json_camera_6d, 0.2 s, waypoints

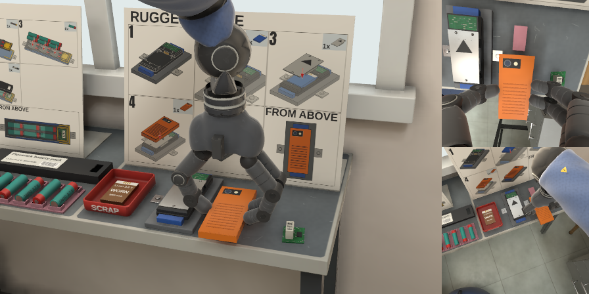R 13 102 870, 4 88 47, 96 10 -27, 55, tips 0 -41 165, 15 37 163, -15 37 163. Camera 533, -4 -89 -46
{"arm": {"position": [0.013, 0.102, 0.870], "rotation": [0.279, -0.463, 0.842, 0.959, 0.096, -0.265], "gripper": 0.055, "thumb": [0.000, -0.041, 0.165], "index": [0.015, 0.037, 0.163], "middle": [-0.015, 0.037, 0.163]}}

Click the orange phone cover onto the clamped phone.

{"arm": {"position": [-0.043, 0.061, 0.923], "rotation": [0.280, -0.460, 0.843, 0.959, 0.095, -0.266], "gripper": 0.041, "thumb": [0.000, -0.035, 0.164], "index": [0.015, 0.033, 0.162], "middle": [-0.015, 0.033, 0.162]}}
